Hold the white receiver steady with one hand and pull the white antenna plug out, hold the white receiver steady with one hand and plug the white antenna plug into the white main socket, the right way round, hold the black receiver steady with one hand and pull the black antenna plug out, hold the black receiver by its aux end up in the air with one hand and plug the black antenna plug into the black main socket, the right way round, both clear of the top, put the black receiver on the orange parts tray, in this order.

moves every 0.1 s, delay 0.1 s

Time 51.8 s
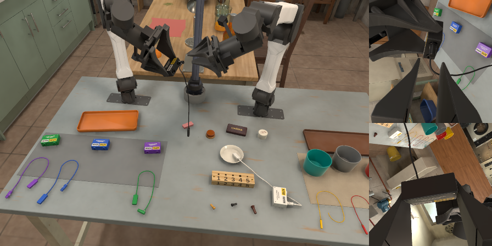C543 R492607428585544471544472586059 L503601426412546505547587513028

L488509501
L489510500
L490508500
L492507499501499499500
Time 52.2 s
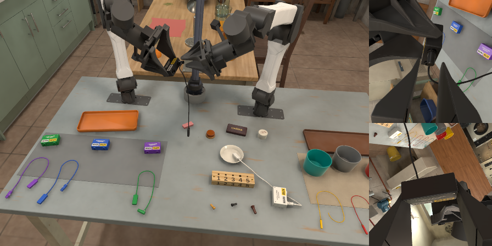C543 R492607428585544471544472586059 L498604427412547504547587513028

hold
hold
hold
L498505499501500499472
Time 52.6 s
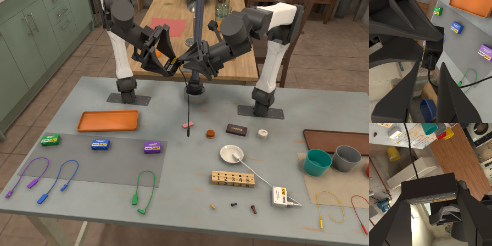C543 R492607428585544471544472586059 L497604427412547503547587513028

hold
hold
hold
hold
